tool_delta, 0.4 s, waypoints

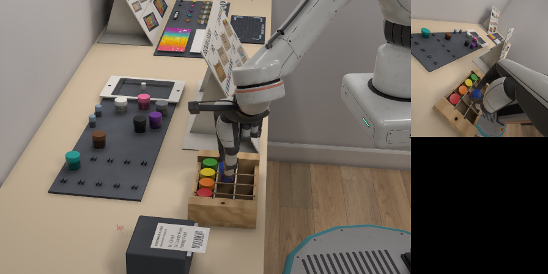R 63 754 1248, -1 100 4, -14 -4 99, 15, tips 22 41 176, 22 90 178, 9 64 89, -14 60 80, -31 59 73. Base. Camera 859, 1 49 87, 100 -2 0

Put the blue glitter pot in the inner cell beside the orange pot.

R501501505500500499485t500508498i501493498m500500500r500500500l501499501 B501500500
